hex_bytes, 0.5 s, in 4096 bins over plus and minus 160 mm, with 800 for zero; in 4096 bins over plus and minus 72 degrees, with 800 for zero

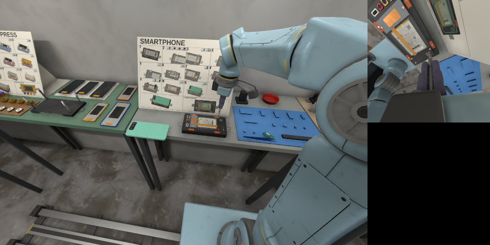R 142 325 410, 0 100 0, 44 0 90, 7. Base. Head 8 46. Camera 427, 0 72 70, 100 0 0

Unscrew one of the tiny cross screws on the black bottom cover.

8208088077F5805DE4FFE800800800800800
